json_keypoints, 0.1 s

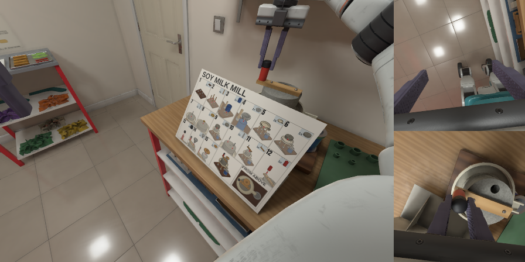R 505 -538 286, 0 -1 -100, -85 -52 0, 29. L 416 146 372, 0 0 -100, 0 -100 0, 128. Base. Head -30 43. Camera 142 -41 492, 63 -37 -68, -50 -87 0
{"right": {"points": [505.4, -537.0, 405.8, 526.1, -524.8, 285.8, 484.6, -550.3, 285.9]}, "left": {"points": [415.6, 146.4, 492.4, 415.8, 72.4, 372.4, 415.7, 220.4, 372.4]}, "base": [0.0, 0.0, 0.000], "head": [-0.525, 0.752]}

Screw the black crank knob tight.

{"right": {"points": [505.6, -537.7, 404.9, 515.5, -536.8, 284.9, 495.6, -538.8, 284.9]}, "left": {"points": [415.6, 146.0, 492.5, 415.8, 72.1, 372.4, 415.7, 220.1, 372.6]}}
